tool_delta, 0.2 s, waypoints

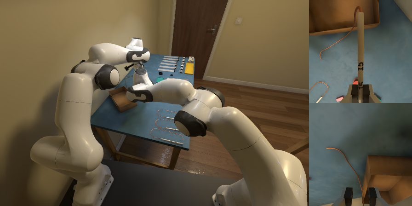R -135 623 730, -19 94 28, -80 2 -60, 26. L -148 535 922, -8 100 -4, -45 0 89, 7. Camera 1519, 0 69 72, 100 0 0

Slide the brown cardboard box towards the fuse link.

R478516510500496505500 L500500500500500500494
